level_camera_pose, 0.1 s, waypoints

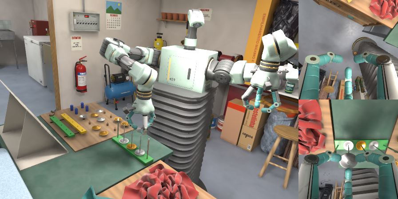R 2 453 800, 0 100 0, -23 0 97, 38, tips 0 -27 133, 23 14 132, -23 14 132. L 424 292 726, 0 100 0, -99 0 -11, 31, tips 0 23 132, 20 -12 133, -20 -12 133. Base. Camera 1410, 3 36 93, 100 -8 0
R501613450500600500477500597038t500500500i500500500m500500500 L606573432500600500401500489031t500500500i500500500m500500500 B500500500

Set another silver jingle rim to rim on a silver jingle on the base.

R500619450500600501476500597023t500505498i495497497m504496497 L606573431500600501401500489031 B500501500
